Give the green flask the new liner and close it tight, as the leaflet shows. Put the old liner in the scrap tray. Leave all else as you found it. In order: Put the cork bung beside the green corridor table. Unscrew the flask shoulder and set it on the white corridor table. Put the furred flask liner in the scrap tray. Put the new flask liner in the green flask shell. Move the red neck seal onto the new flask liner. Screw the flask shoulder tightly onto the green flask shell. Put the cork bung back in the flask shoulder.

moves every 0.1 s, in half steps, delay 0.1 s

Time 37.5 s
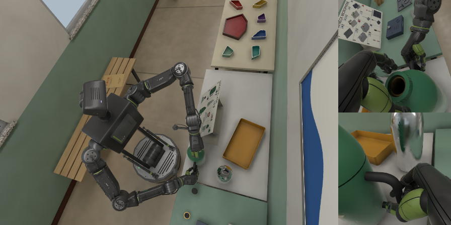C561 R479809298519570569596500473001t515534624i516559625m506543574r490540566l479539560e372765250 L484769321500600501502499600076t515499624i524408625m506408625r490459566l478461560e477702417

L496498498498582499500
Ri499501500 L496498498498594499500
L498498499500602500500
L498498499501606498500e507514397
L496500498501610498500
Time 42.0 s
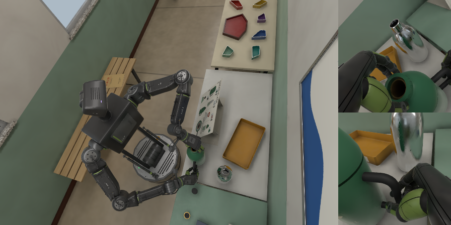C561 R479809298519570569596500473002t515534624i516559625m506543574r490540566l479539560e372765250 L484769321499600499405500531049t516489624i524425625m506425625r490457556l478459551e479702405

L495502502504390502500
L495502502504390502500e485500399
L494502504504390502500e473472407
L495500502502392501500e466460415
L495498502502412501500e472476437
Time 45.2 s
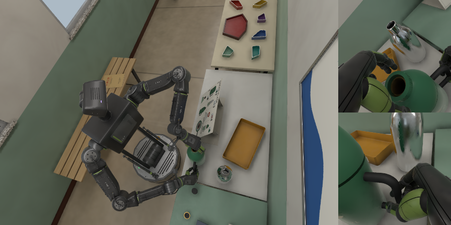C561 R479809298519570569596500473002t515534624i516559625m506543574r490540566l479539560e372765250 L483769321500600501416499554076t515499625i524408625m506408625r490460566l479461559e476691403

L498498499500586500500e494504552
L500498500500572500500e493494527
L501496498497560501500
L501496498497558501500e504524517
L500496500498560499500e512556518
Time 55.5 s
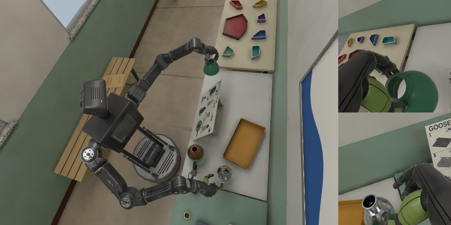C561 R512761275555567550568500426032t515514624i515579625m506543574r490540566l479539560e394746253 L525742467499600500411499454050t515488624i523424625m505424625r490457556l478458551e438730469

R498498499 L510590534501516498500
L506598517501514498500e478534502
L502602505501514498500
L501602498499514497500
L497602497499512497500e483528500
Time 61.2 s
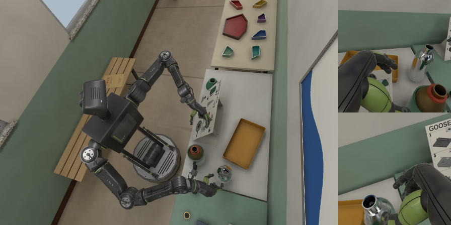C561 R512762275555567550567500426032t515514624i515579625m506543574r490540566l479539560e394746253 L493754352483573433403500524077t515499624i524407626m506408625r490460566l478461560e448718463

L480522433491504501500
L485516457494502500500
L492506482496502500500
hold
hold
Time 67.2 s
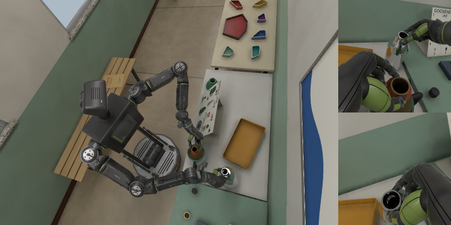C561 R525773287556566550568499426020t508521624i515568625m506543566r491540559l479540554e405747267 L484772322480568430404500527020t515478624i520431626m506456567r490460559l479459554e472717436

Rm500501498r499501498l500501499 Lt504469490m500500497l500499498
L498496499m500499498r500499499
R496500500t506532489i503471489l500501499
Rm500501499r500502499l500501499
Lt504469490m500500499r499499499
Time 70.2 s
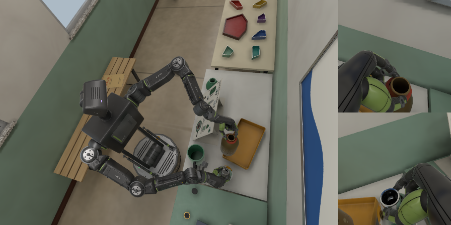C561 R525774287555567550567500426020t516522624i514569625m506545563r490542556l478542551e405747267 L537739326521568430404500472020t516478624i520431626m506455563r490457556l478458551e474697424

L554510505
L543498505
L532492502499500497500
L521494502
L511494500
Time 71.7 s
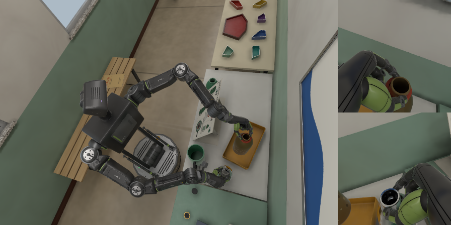C561 R525774287555567550567500426020t515522624i515569625m506545563r490542556l478542551e405747267 L555743328525568431406500467020t517479624i520431626m506455563r490457556l478458551e477701417

L497512501e503502493
L496532500e506512490
L496554498e509526489
L496566498e509534489
L497572501e509538489
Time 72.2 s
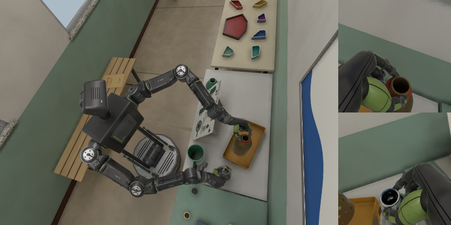C561 R525774287555567551567500426020t515522624i515569625m506545563r490542556l478542551e405747267 L555750328525568431406500467020t517479624i520431626m506455563r490457556l478458551e478703416

L496572500e506538490
L496562500
L496548500
L497530501
L497520501
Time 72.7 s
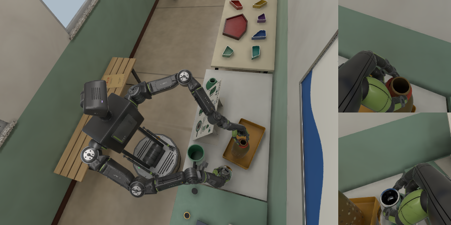C561 R525774287555567551567500426020t515522624i515569625m506545563r490542556l478542551e405748267 L555769328524568431406500467020t517479624i520431626m506455563r490457556l478458551e479713414

L496514498
L496510498
L496506500
hold
hold
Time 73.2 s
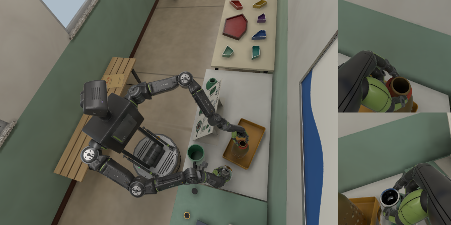C561 R525774287555567551567500426020t515522624i515569625m506545563r490542556l478542551e405748267 L555774328525568431406500467020t517479624i520431626m506455563r490457556l478458551e480716413

Lt503483497i499518495
L498496499t499500500i500501500
Lt500502500i501498500
Lt500503499i501496500
Lt500509499i500489500m500501503r500501502l500501502
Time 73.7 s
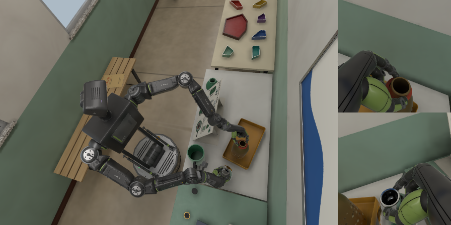C561 R525774287555567551567500426020t515522624i515569625m506545563r490542556l478542551e405748267 L555774328525568431406500467024t517482625i520429626m506455563r490457556l478458551e480716413

Lt499519499i497479499m500501507r500503503l500501504
Lt499514500i497484499m500501508r500502506l500501503
Lt499507500i497492499m500500506r500501504l501501505
Lt499500500i497499500m500500505l501501504
Lr500500502l501501504
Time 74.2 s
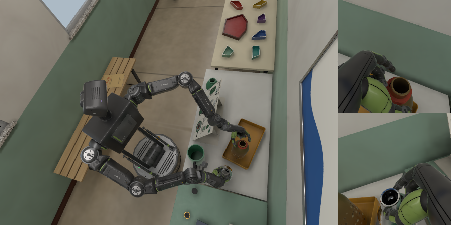C561 R525774287555567551567500426020t515522624i515569625m506545563r490542556l478542551e405748267 L555774328525568431406500467050t516498624i517410625m506457571r490460562l478460557e480716413

L498504499i499500500r500500502l500500502
L499512497r500500502l500500501
L499514497r500500502
L499510497r500500502
L499504497r500500502
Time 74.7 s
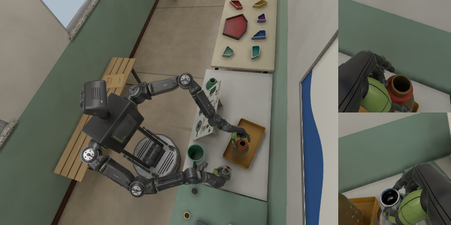C561 R525774287555567551567500426020t515522624i515569625m506545563r490542556l478542551e405748267 L555777327524568431406500467049t515497624i515410625m506457574r490460565l478461559e480717412

hold
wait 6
Lt500493500i500506500
hold
Li500506500
Lt500495500i500506500
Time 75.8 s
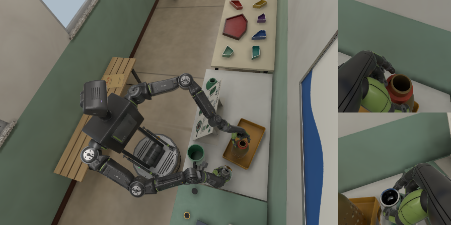C561 R525774287555567551567500426020t515522624i515569625m506545563r490542556l478542551e405748267 L555777327525568431406500467042t515492624i515415625m506457574r490460566l478461559e480718412

Lt500495500i500505500
Li500505500
Lt500502500i500505500
Lt500498500i500503500
Lt501491500i501507500m500500498r500500498l501500499
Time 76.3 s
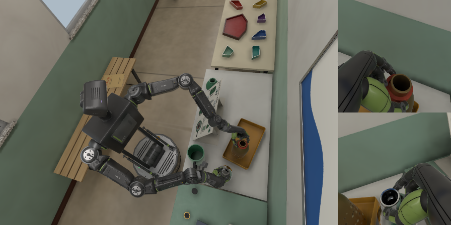C561 R525774287555567551567500426020t515522624i515569625m506545563r490542556l478542551e405748267 L555777327525568431406500467035t515489624i515421625m506457574r490460566l478461559e480718412

Lt501484499i501511499m500500497r500500497l501500497
Lt501484498i501512498m500500497r500500497
Lt501483498i501515498m500500497r500500497l501500497
Lm500500497r500500497
Lm500500497r500500497l500500498
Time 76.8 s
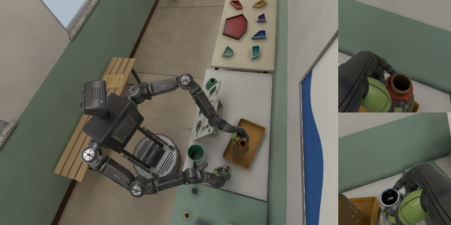C561 R525774287555567551567500426020t515522624i515569625m506545563r490542556l478542551e405748267 L555777327525568431406500467032t515486624i515422625m506457570r490460563l479461556e480718412

Rt500531489 Lm500500497r500500497l500500498
R498488499e502500505 L497486501e500488494
R498472499e504484500 L497470501m500500497r500499497l500499498
R495450502 L496452500
R492432503501498498500 L493442501
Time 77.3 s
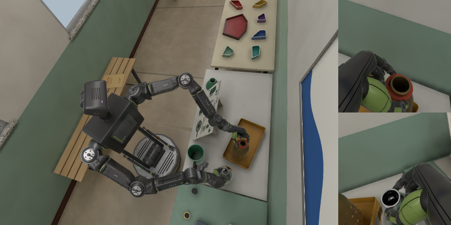C561 R525772287554567550567501426020t511522624i515570625m506545563r490542556l478542551e405747267 L555775327525568431406500467032t515487624i515422626m506457566r490460558l479460553e480715412

R489424506501494498500t508530490i505469488 L478444511500504500500t500484498m500499498r500499499l500499499
R485416509501494498500 L456448523500512500500
R479414513500494500500 L437456537500518500500
R475410518500492500500e500460483 L423462546500522500500r499499499l500499499e471482583
R469414522500490500500t508530490e499460482 L414470552500524500500e462488588
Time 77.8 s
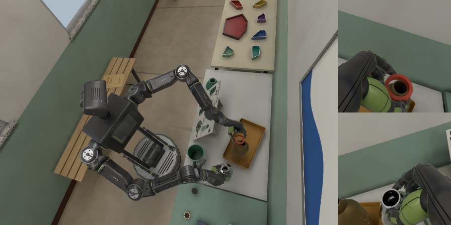C561 R522753289553566553570500429020t510523624i516570625m506545563r490542556l478542551e405739263 L548761332519568429404500474033t515486624i515422626m506456563r490459557l478459551e476709424

R462416524500492500500e496466483 L407478553500526500500e455498590
R458424528500492500500e495472485 L408488551500528500500e449516587
R454430533501490498500e493476484 L410492552500530500500e445526583
R449442535501490498500 L409496554500530500500e436534582
R445456540500492500500 L407498553500528500500
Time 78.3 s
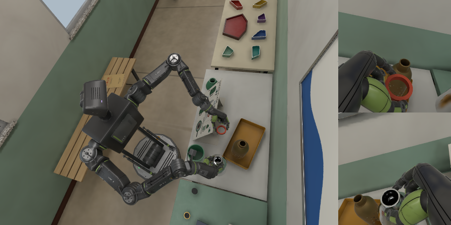C561 R513732297549567557576500435020t513522624i516570625m506545563r490542556l478542551e404730258 L524756347502568427400501497033t515486624i515422626m506456563r490458556l478458551e463710449

R441474543500492500500 L407500553500528500500
R438484546500492500500t507531490i504470489 L408498551500526500500
R437494543 L411498550500524500500
R440496542502496501500e490506492 L415498550500524500500
R445498540e492502493 L427500542500522500500
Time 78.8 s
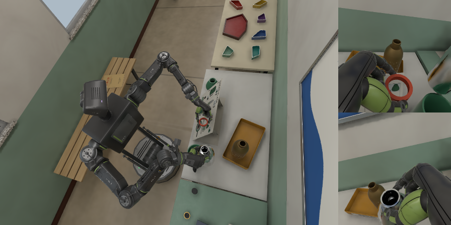C561 R497726309545567559580500439020t515522624i514570625m506545563r490542556l478542551e400731254 L499756362485568428402501521033t515486624i515422626m506456563r490458556l478458551e442723467

R452498534500498500500e495500496 L447500528502516501500
R460498529 L470500516502510501500
R469496522 L487498505
R479498515
R485496509
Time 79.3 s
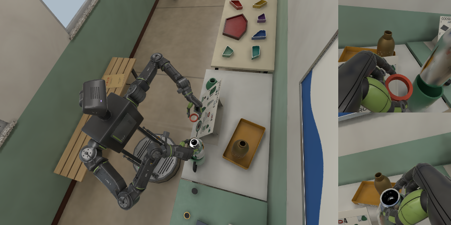C561 R485726318544567560580500440020t516522624i514569625m506545563r490542556l478542551e399732253 L487756369477568431405501532033t515486624i515422626m506456563r490458556l478458551e431728473

R490496504
hold
R496496500
hold
hold
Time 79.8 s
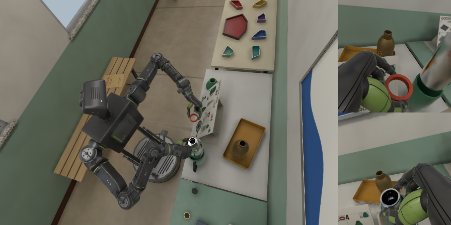C561 R484726320544567560580500441020t515522624i514569625m506545563r490542556l478542551e399732253 L487756369476568431405500533033t515486624i515422626m506456563r490458556l478458551e431728473

R492504499
R489514500
R491518501
R494518500t503531490
R496518498
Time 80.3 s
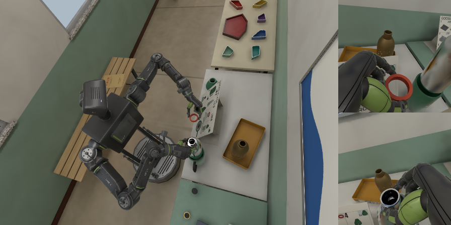C561 R483729320544567560580500441020t515522624i514569625m506545563r490542556l478542551e398734252 L487756369476568431405500533033t515486624i515422626m506456563r490458556l478458551e431728473

R496520498 Lt502484498i501515497m500499500r500499500
R496518498
R496516498
R496508498
hold
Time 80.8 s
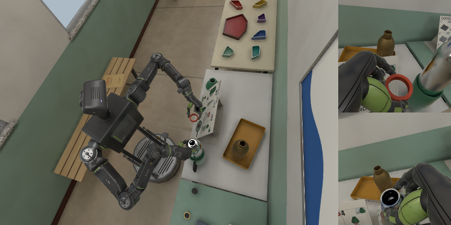C561 R483735320544567560580500441020t514522624i515570625m506545563r490542556l478542551e397738252 L487756369476568431405500533033t515487624i514422625m506455563r490457556l478458551e431728473

hold
R496514500
R496538500e490520498
R496560498e484532498 L496498498
R496572498e480542501
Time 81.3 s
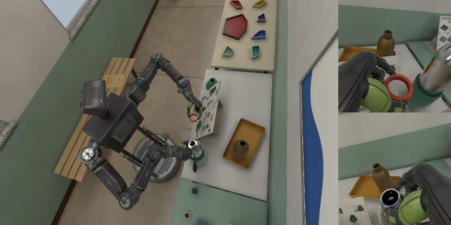C561 R483740320544567560580500441020t514522624i515570625m506545563r490542556l478542551e395741252 L487756369476568431405500533033t516487624i514422625m506455563r490457556l478458551e431728473

R496580498e479548504
R496582498e476548505 Lt500484498i502515498
R496574500e478542506
R496564500e483536506
R494546498e487524505
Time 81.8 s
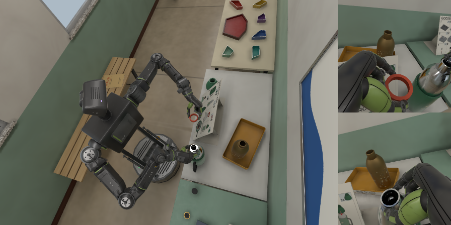C561 R483761320544566560581500441020t514522624i515570625m506545563r490542556l478542551e389753253 L487756369476568431405500533033t515487624i515422625m506455563r490457556l478458551e431728473

R494528498
R496518498
R498516499
R498508499
R496502498
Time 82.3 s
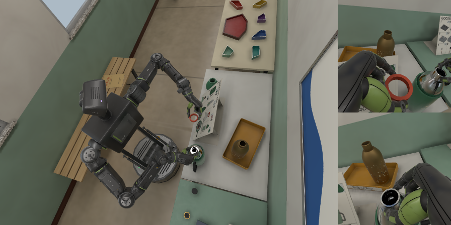C561 R483771320544566560581500441020t515522624i515570625m506545563r490542556l478542551e386758254 L487756369476568431405500533033t515487624i515422625m506455563r490457556l478458551e431728473

hold
hold
Rt502524494i503477493 L495500481
R496500498t501508498i501492498 L496504457500498500500
Rt500499500i500501500 L494506431
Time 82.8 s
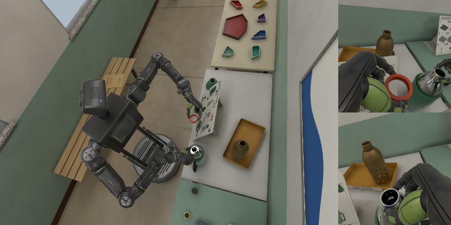C561 R483771320544566560581500441021t515522624i515570625m506545563r490542556l478542551e386758254 L487757366477568431405500532033t515487624i515422625m506455563r490457556l478458551e432727472

R497500497t500497500i500503500 L492508413500498500500
Rt500495500i500504500 L492510404500496500500
R495496496t499488500i500512500m500499505r500500503l500499504 L491510399500496500500
R487482488t500491500i500510500m500498507r500499504l500499503 L491510399500496500500
R480474475500498500500t500495500i500506500m500498508r500500505l501498506 L492510402500496500500
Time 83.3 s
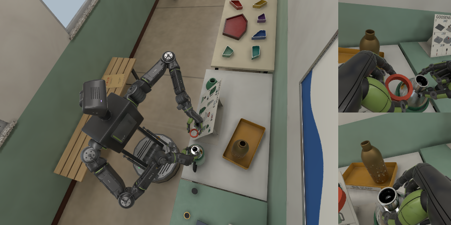C561 R482771319544566560580500441034t515513624i515580626m506544566r490542558l478541553e386758254 L486760342478569431405500530033t515487624i515422625m506455563r490457556l478458551e454716459

R472484452500494500500t501500500m500500506r500499505l500499503 L492510408500496500500
R470504430498488499500t500501500r500500503l500500503e446476448 L490512423498496499500
R476534421497480501500m500501502r500500502l500500502 L494518452498496499500
R482560422497476501500i500499500r500500502 L496522479
R485572425499474502500m500500501 L500514496e506504490
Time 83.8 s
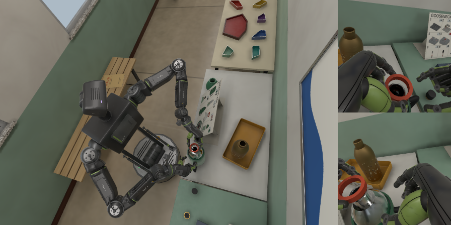C561 R476774303537568564587500450037t515511624i515583626m506544573r490542564l478540558e375753243 L484765322480568430404500528033t515487624i515422625m506455563r490457556l478458551e471714438

R488574424499476502500l501500501 Le503494493
R490562429498478499500r500499501
R490556435498480499500
R492546445498484499500r500499501
R492534460498488499500
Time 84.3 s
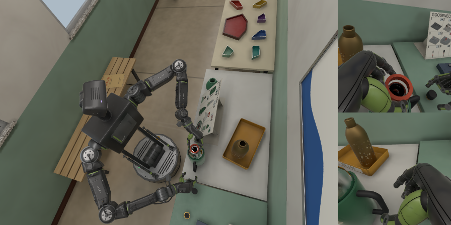C561 R473792284522569569595500469037t515511624i515582626m506544574r490540566l479539559e367746237 L484766322480568429404500527033t515487624i515422625m506455563r490457556l478458551e471714436

R493520480
hold
R497500501499498502500
hold
R500496500500500500500
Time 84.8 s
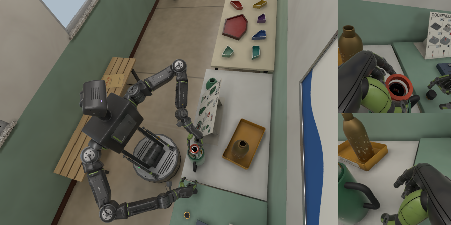C561 R472796280519569569596500474037t515511624i515582626m506544574r490540566l479539559e366749237 L484766322480568429404500528033t515487624i515422625m506455563r490457556l478458551e471714436

hold
R497498501
hold
R497500503
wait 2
R500500504t500501500
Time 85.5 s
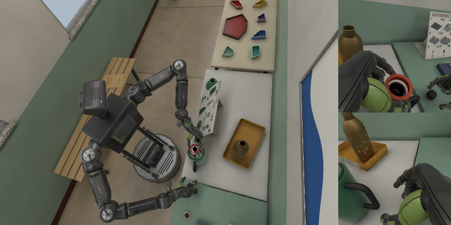C561 R472796280519569569596500473037t515511624i515582626m506544574r490540566l479539559e366749237 L484766322480568429404500528033t515487624i515422625m506455563r490457556l478458551e471714436

R506506517t500506500i500494500 L498502499
R512516533t501508500i501492500m500500499r500500499 L498506499
R521526550t500504500i500496500m500500501r499500500e537508520 L500510500
R524534557t500503500i500495500m500500501e544512524 L500514500
R520532551t500503500 L497520501t499484498
